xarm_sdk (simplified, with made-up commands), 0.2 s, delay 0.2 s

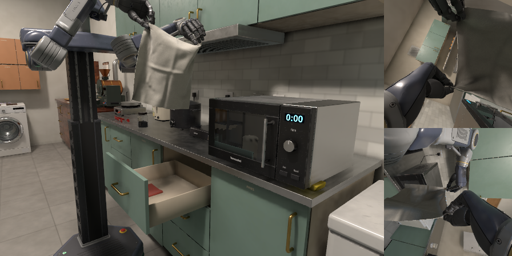R 548 98 1465, 69 15 -71, -10 99 11, 0, tips 13 42 125, 20 51 126, 4 51 127, -13 47 121, -27 49 109. L 594 290 1424, 69 10 -71, -59 65 -49, 0, tips 15 -39 126, 20 -51 126, 4 -48 126, -12 -47 122, -28 -49 110. Camera 1411 -347 1271, -78 59 -19, 60 80 0
right.set_servo_cartesian([548.1, 98.1, 1465.1, 171.2, 44.1, 179.4])
right.set_gripper_position(0)
right.move_thumb(12.7, 41.5, 124.8)
right.move_index(19.8, 51.1, 125.8)
right.move_middle(3.7, 50.8, 127.0)
right.move_ring(-12.5, 46.9, 121.2)
right.move_little(-27.2, 48.6, 109.2)
left.set_servo_cartesian([593.7, 290.0, 1423.7, -145.8, 30.3, -118.7])
left.set_gripper_position(0)
left.move_thumb(15.2, -39.1, 125.6)
left.move_index(20.3, -50.7, 125.6)
left.move_middle(4.1, -48.4, 126.4)
left.move_ring(-12.4, -47.3, 121.9)
left.move_little(-27.8, -48.8, 109.6)

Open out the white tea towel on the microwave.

right.set_servo_cartesian([543.9, 96.3, 1493.2, 168.2, 31.3, 172.5])
right.move_thumb(17.6, 64.8, 115.2)
right.move_index(19.6, 38.7, 120.9)
right.move_middle(4.6, 42.3, 122.6)
right.move_ring(-12.5, 47.6, 122.0)
right.move_little(-27.1, 48.6, 109.2)
left.set_servo_cartesian([570.8, 267.2, 1384.6, -141.5, 26.8, -115.6])
left.set_gripper_position(5)
left.move_thumb(17.6, -64.0, 115.7)
left.move_index(19.5, -37.8, 121.1)
left.move_middle(4.7, -41.1, 122.6)
left.move_ring(-12.4, -47.2, 121.9)
left.move_little(-27.7, -48.7, 109.6)
